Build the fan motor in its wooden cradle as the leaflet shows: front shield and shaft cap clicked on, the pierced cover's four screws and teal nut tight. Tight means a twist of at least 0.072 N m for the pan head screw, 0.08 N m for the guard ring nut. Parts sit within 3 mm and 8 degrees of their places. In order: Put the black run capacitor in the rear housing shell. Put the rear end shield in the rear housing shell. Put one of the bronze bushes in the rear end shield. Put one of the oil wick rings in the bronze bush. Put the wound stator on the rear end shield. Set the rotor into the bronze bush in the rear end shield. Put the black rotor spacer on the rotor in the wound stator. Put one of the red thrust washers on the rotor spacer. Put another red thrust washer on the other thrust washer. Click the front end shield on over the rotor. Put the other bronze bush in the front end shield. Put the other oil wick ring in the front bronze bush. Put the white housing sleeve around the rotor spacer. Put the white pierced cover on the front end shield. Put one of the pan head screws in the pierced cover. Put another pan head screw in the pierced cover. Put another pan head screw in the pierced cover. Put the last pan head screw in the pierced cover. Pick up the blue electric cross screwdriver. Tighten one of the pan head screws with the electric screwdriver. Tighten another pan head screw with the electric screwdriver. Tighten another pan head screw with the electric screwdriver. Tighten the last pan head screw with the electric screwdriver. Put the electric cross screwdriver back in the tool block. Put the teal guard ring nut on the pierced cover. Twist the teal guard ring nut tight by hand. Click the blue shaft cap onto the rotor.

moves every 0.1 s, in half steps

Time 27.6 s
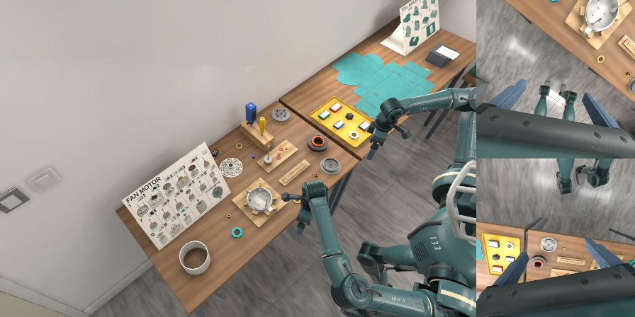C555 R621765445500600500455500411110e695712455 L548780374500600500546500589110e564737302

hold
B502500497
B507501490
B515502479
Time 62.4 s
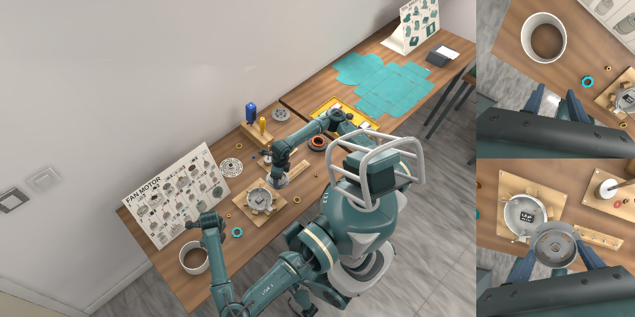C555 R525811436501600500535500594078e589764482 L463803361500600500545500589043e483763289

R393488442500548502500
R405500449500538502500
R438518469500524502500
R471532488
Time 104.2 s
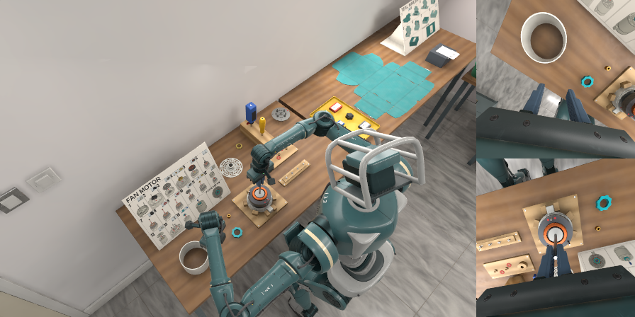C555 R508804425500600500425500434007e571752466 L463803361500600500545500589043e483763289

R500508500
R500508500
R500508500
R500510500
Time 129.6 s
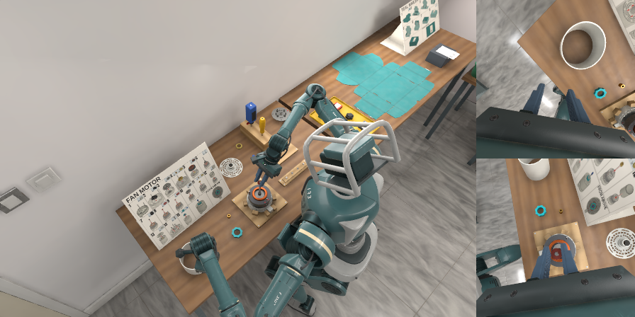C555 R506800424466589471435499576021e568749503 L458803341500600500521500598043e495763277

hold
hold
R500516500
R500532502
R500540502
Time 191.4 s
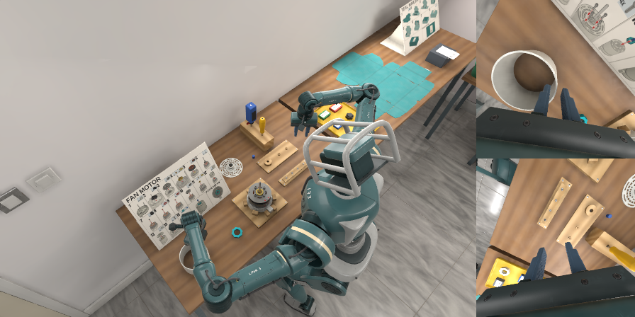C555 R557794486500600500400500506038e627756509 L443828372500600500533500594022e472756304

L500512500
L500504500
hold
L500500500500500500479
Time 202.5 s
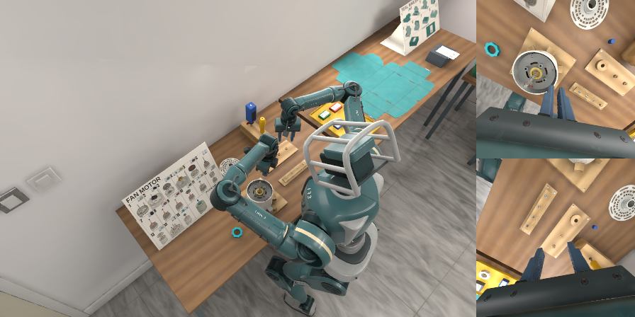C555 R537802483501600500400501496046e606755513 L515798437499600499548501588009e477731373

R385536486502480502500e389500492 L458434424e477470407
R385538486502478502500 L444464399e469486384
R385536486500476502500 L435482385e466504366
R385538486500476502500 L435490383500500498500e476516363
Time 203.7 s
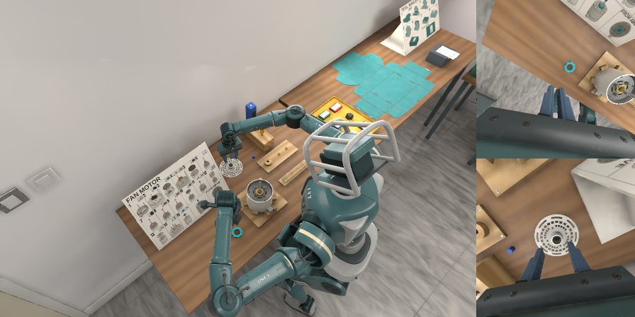C555 R474830475501600500410500457046e548767489 L476790369500600501548499588009e479748295

R496522502 L457530420
L473530451
L487520479
L496508492
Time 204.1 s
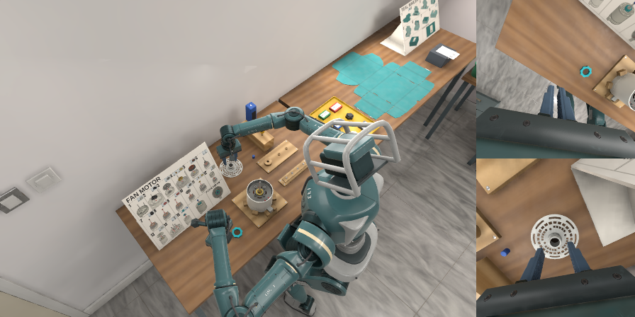C555 R473833475500600500410500456046e547768488 L470795358500600501548499588009e486756285

hold
hold
hold
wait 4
R502520500
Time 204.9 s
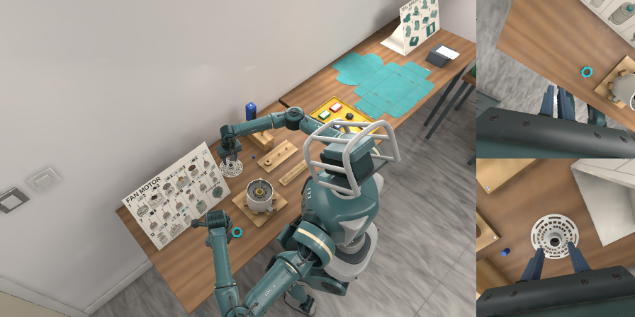C555 R473833475500600500410500456046e547768488 L470795358500600500548500588009e486756285

R504540498502500498500
R504548498
R500540500
R500528502
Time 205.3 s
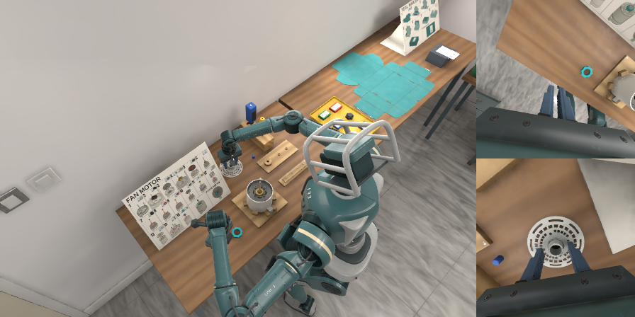C555 R474842475501600501410501456046e547772487 L470795358500600500548500588009e486756285

R500516500
hold
hold
R500500500500500500460
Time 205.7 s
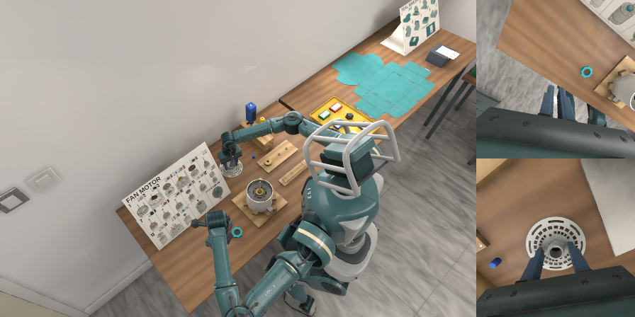C555 R474843475501600501410501456045e547773487 L470795358500600500548500588009e486756285

R500500500500500500460
R500500500500500500460
hold
hold
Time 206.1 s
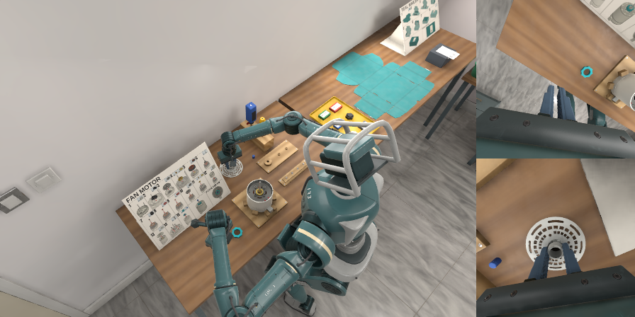C555 R474843475501600501410501456027e547773487 L470795358500600500548500588009e486756285

hold
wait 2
R500478500
R500454498
R504422496500498500500
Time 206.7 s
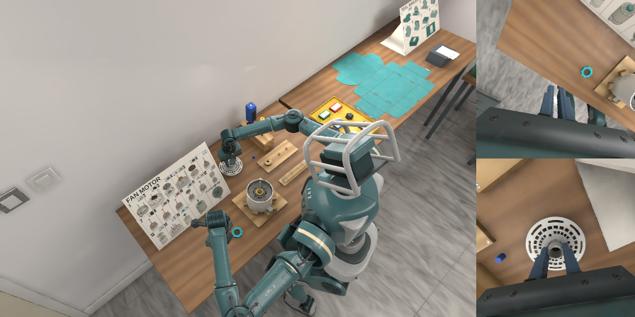C555 R474837475501600501410501456027e547771487 L470795358500600500548500588009e486756285

R509402489498496500500
R517388477498496500500
R524384463500496500500
R533388448500494500500
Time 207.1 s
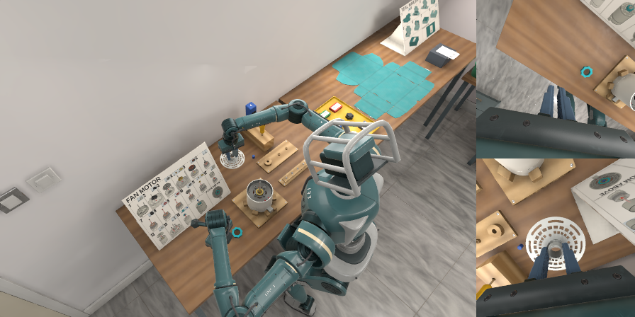C555 R477813469499600501412500453027e550760491 L470795358500600500548500588009e486756285

R543400438500494498500
R552412427500494498500
R559422417500494498500
R563438408498494498500
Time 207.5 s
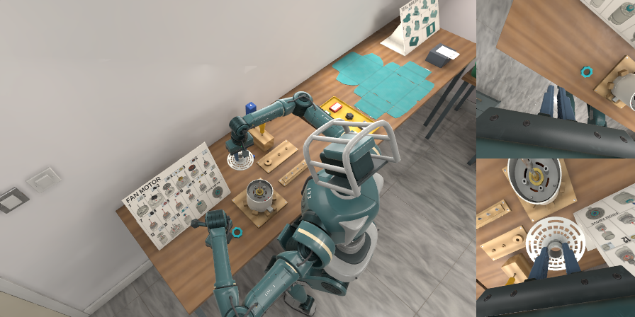C555 R487797456500600501413500450027e553750492 L470795358500600500548500588009e486756285

R567452402498494498500
R570468398
R570486398500496500500e489476483
R563520408500496500500
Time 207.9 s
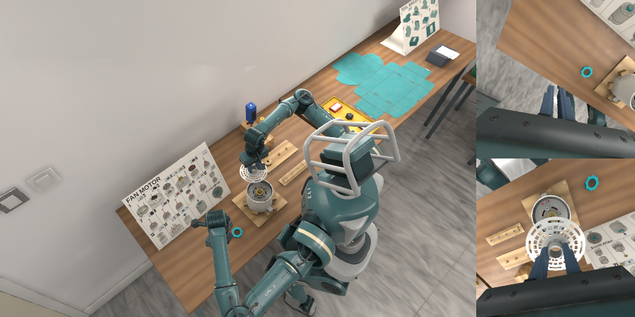C555 R503790433499600501415500447027e552744490 L470795358500600500548500588009e486756285

R550554427
R528586456498498498500
R509598483
R502584498
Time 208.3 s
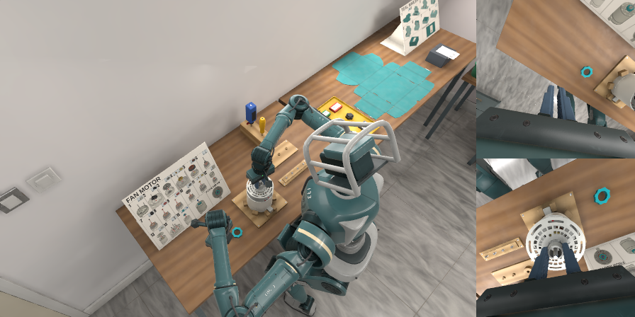C555 R508807425500600501416501445027e549751489 L470795358500600500548500588009e486756285

R500554502
R500528500
hold
hold
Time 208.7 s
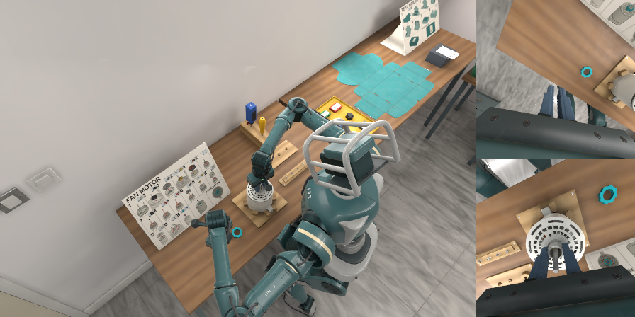C555 R508812425500600500416500446027e549755489 L470795358500600500548500588009e486756285

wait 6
R500502500
R500506502502502500500
R498510502
R498510500
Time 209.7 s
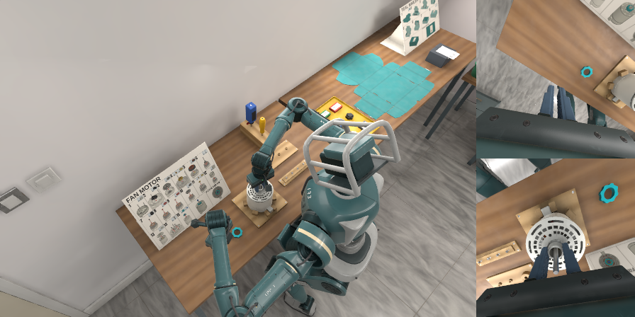C555 R508813425500600501416501446027e548755489 L470795358500600500548500588009e486756285

R500508500
hold
hold
R500502500500500500510
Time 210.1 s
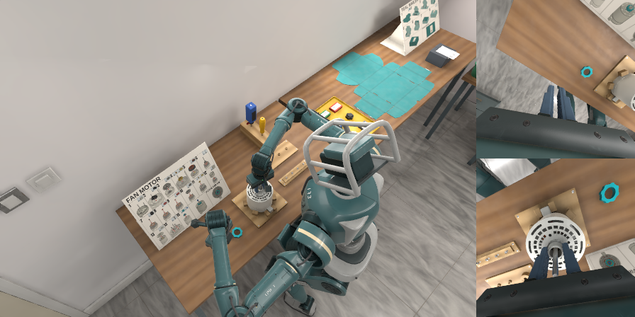C555 R508814425500600501416500446027e548756489 L470795358500600500548500588009e486756285

R500502500500500500507
hold
hold
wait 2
R500478500
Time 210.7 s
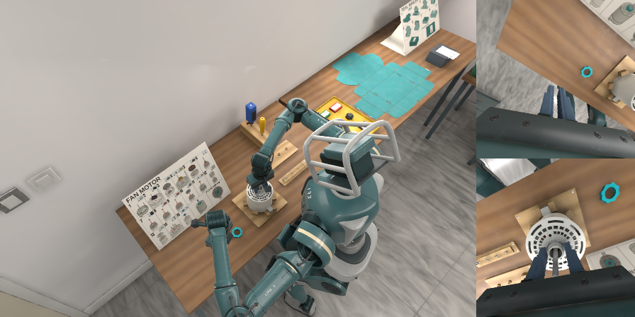C555 R508814425500600501416500446034e548756489 L470795358500600500548500588009e486756285

R500454500
R500430500
R500420500
R500430500
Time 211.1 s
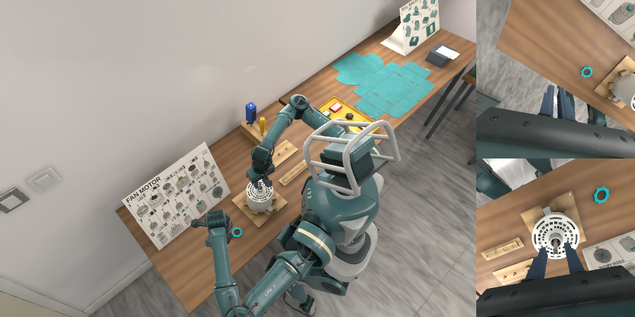C555 R508801425500600501416500446034e549749489 L470795358500600500548500588009e486756285

R502452498
R500476498
hold
R500500500
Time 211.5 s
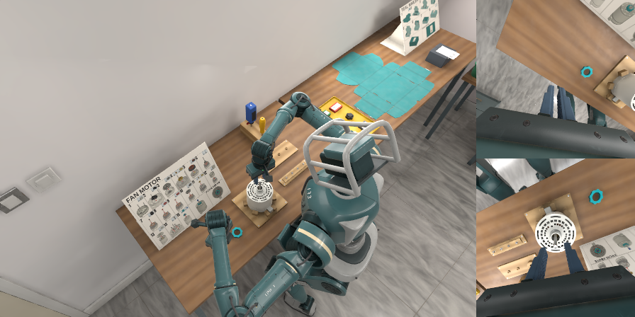C555 R508795425500600501416501446034e549746488 L470795358500600500548500588009e486756285

hold
hold
R500492500e502484500 L500492500e500488502
R500476500e502470500 L500476500e500472502
R500458502e500458500 L500458500e498460502
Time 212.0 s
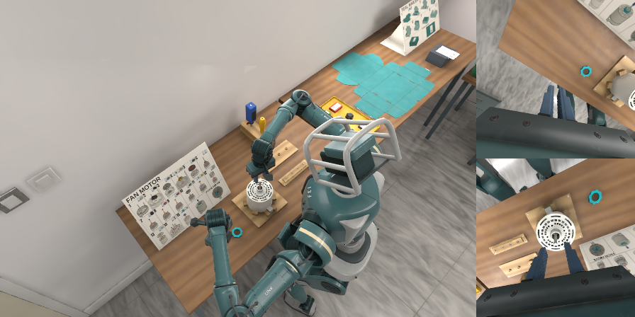C555 R508791425500600501416501446034e549743488 L470791358500600500548500588009e486753285

R500448500e500452500 L500448500e498454502
R500444500e500448498 L500444500e498450502
R500448500e500450498 L500448500e498452502
R500454500e500454500 L500454500e498454502
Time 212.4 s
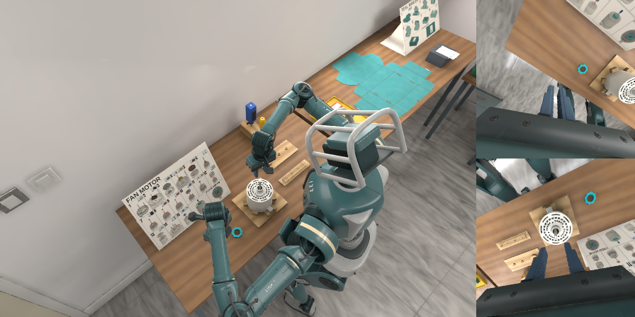C555 R508780425500600501416501446034e550733488 L470780358500600500548500588009e486743285

R500456500e500456500 L500456500e500454500
R500464500e500460500 L500462500e500456500
R500476500e498470500 L500476500e500466500
R500492500 L500494500500500498500
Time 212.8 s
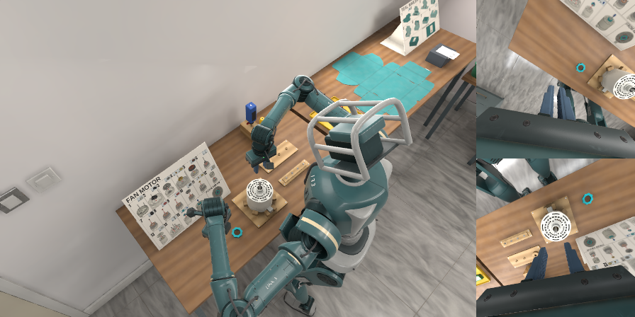C555 R508773425500600501416501446034e549724488 L470773358500600500548500588009e486734285

L500500500
L500500500
hold
hold
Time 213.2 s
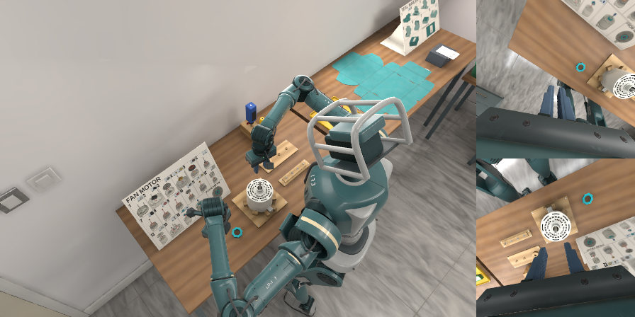C555 R508774425500600501416501446034e549724488 L470774358500600500548500588009e486734285

R515512513500506500489
R532528528500516500500
R553546547500528498500
R565554558500538498500
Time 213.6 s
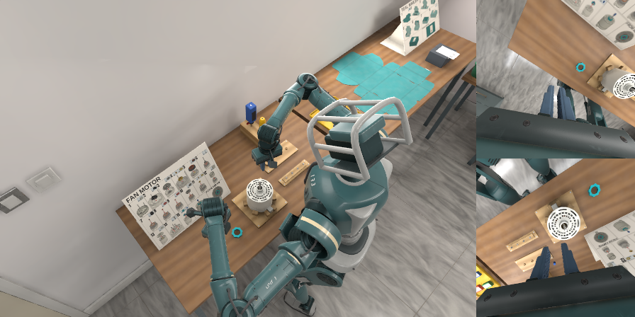C555 R514779431500600501410501456023e555727494 L470774358500600500548500588009e486734285

R574560566500548500500
R578560570500554500500
R578560570498558500500
R578560570498560500500
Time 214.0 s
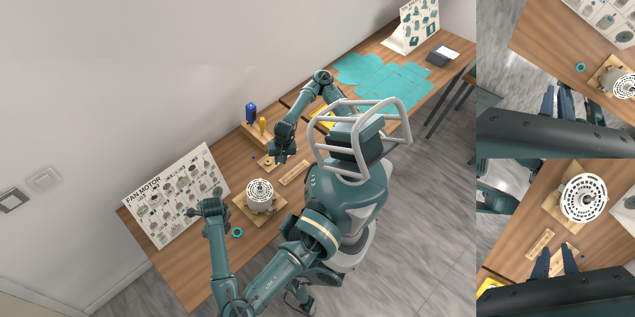C555 R532793447500600500400500498023e574734507 L470774358501600500548500588009e486734285

R578560570500562498500e616526539
R576560568500562498500
R574562568500560500500
R574564566500558500500
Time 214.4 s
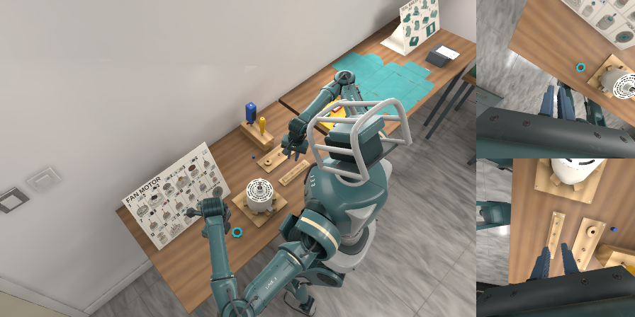C555 R548807462500600499409500542023e600741513 L470774358500600500548500588009e486735285

R574570564500556500500
R568574560502552500500
R557580551502544500500
R540578538500532500500
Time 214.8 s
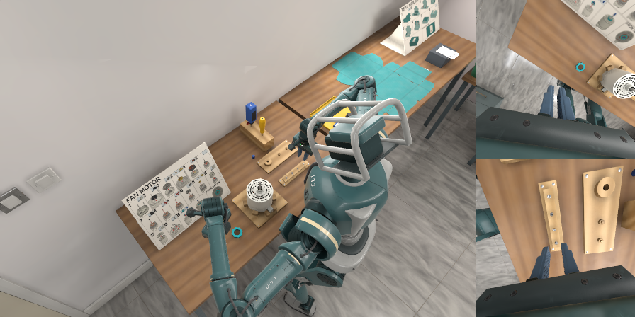C555 R562823473500600500429500571023e623746510 L470774358500600500548500588009e486735285

R523564523500520498500
R509546510500510500500e496508498
R500524500e490498503
Re494498500
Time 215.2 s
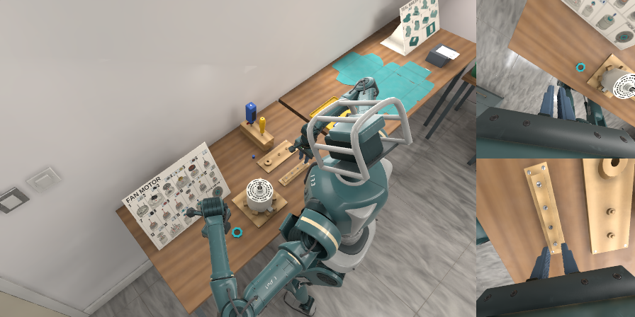C555 R564831475500600499434500576023e625748510 L470774358501600500548500588009e486734285

hold
hold
hold
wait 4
R500516500
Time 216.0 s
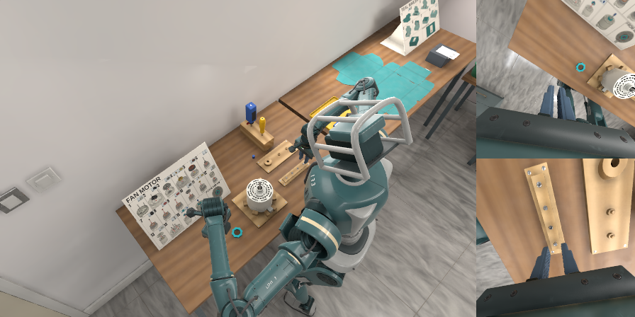C555 R563831475500600499434500575023e625748510 L470774358500600500548500588009e486734285

R502534500
R502538498502500498500
R502530498
R500520500
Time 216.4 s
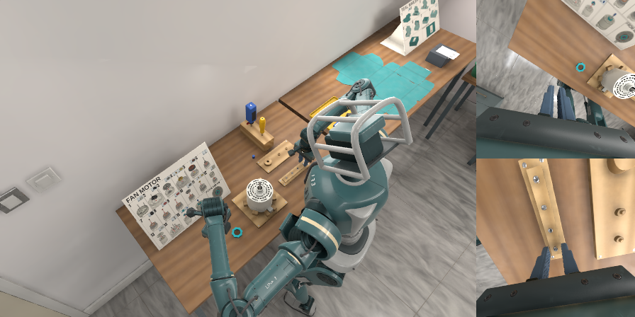C555 R564838474501600500434500575023e622751510 L470774358500600500548500588009e486734285

R500512502
hold
hold
R500500498500500500477
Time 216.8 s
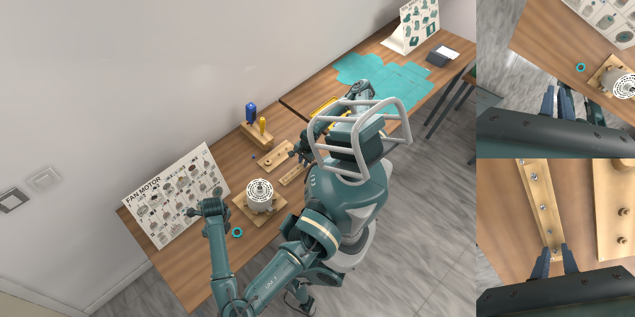C555 R564839475501600500434500575023e621751510 L470774358500600500548500588009e486734285

hold
R500500500
hold
hold
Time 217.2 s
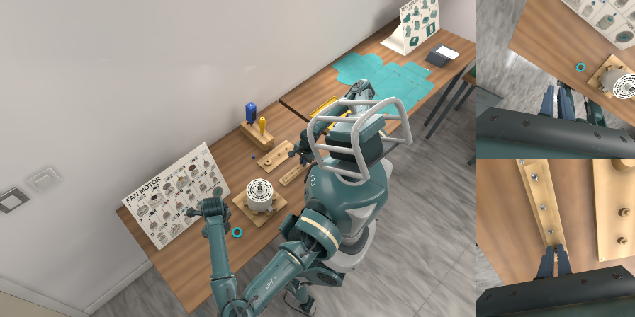C555 R564839475501600500434500575008e621751510 L470774358500600500548500588009e486734285

hold
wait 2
R500482500
R500458500
R500428498
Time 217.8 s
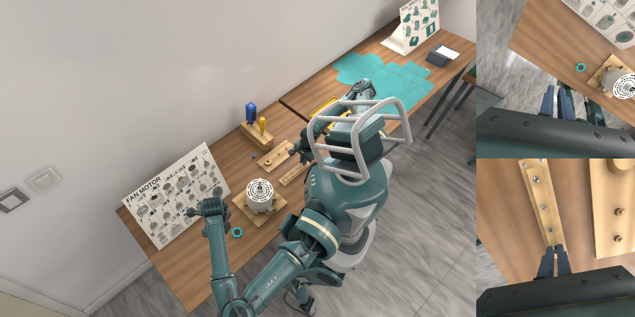C555 R564835475501600500434500576008e623750510 L470774358500600500548500588009e486734285

R496410494
R473406476
R449414453
R430426438e389482522
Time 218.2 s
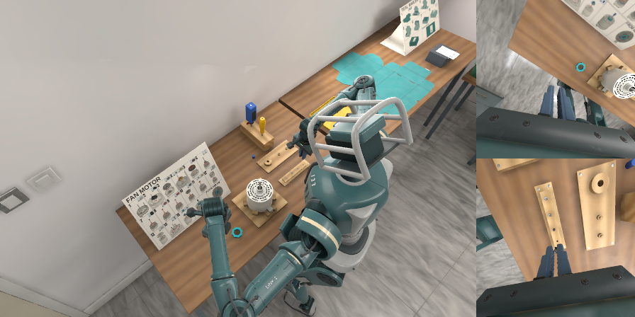C555 R558816470500600500435500576008e619746511 L470774358500600500548500588009e486734285

R420436430e367478516
R418444429e358476500
R416448427
R414450425
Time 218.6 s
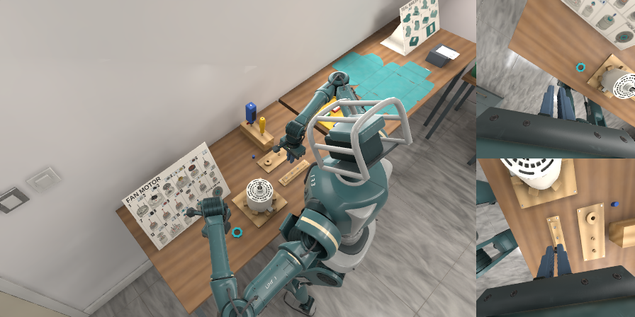C555 R541804455501600501435500576008e590741512 L470773358500600500548500588009e485734285

R416452425
R414454425
R414460425
R412462423e398476436
